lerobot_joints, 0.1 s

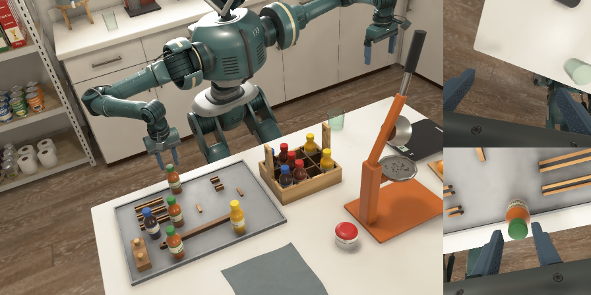R joints 117 111 -115 136 -96 97 36, 246 -411 886, 0 0 -100, -16 -99 0, 39. L joints 5 95 9 111 100 -101 23, 345 443 999, 0 0 -100, 0 -100 0, 110. Torso joints 335. Base. Camera 1293 -668 1720, -73 32 -61, 50 85 -15
{"right_j1.pos": 117.2, "right_j2.pos": 111.1, "right_j3.pos": -115.0, "right_j4.pos": 135.5, "right_j5.pos": -96.1, "right_j6.pos": 97.2, "right_j7.pos": 35.5, "right_grip.pos": 35, "left_j1.pos": 5.2, "left_j2.pos": 95.4, "left_j3.pos": 9.3, "left_j4.pos": 111.3, "left_j5.pos": 100.4, "left_j6.pos": -101.5, "left_j7.pos": 22.6, "left_grip.pos": 100, "t1.pos": 334.8, "forward.pos": 0.0, "left.pos": 0.0, "turn_left.pos": 0.0}

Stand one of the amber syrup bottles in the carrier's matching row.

{"right_j1.pos": 115.6, "right_j2.pos": 111.4, "right_j3.pos": -116.9, "right_j4.pos": 135.4, "right_j5.pos": -98.5, "right_j6.pos": 94.4, "right_j7.pos": 34.9, "right_grip.pos": 35, "left_j1.pos": 5.2, "left_j2.pos": 95.3, "left_j3.pos": 9.3, "left_j4.pos": 111.3, "left_j5.pos": 100.4, "left_j6.pos": -101.5, "left_j7.pos": 22.6, "left_grip.pos": 100, "t1.pos": 334.9, "forward.pos": -0.1, "left.pos": -0.1, "turn_left.pos": 0.0}
